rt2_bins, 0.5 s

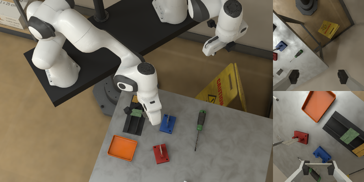R 592 -155 155, 28 -17 -95, -94 17 -30, 36. L 566 245 321, 0 0 -100, 0 100 0, 80. Camera 1180 -481 1869, -38 18 -91, 53 84 -5

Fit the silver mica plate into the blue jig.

0 143 155 136 66 138 168 174 128 128 128 128 128 128 0
